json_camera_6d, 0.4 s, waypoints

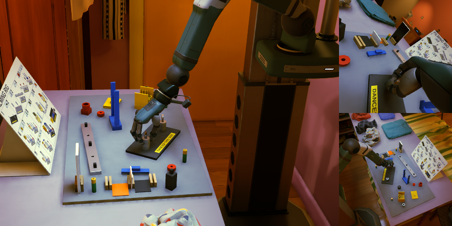R -77 87 1618, -5 89 46, -89 18 -43, 16, tips 14 31 124, 21 62 125, 3 62 126. Base. Camera 885, 4 -89 -46
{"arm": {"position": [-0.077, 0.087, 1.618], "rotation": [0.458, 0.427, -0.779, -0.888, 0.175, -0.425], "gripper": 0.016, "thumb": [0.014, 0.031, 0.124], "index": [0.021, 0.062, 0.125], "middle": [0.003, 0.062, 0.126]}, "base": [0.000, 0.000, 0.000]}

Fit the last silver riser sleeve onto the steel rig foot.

{"arm": {"position": [-0.054, 0.083, 1.616], "rotation": [0.471, 0.425, -0.773, -0.881, 0.181, -0.438], "gripper": 0.001, "thumb": [0.017, 0.054, 0.115], "index": [0.020, 0.046, 0.118], "middle": [0.005, 0.051, 0.120]}, "base": [0.000, 0.000, -0.001]}
